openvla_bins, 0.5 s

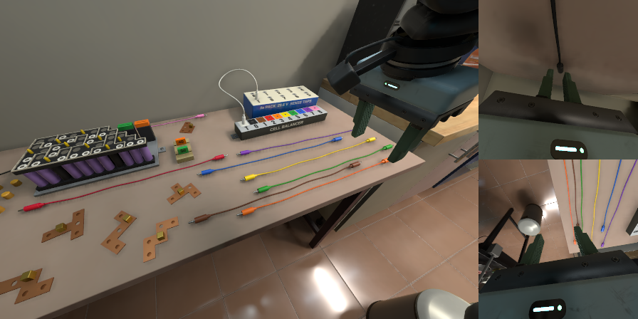R 229 -31 281, 24 63 74, -36 -64 67, 60. L -828 134 323, -62 74 27, 46 62 -64, 20. Base. Camera 1170, 0 -72 -70

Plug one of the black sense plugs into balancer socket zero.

128 128 128 128 128 128 139 128 137 136 127 126 128 46 128 128 128
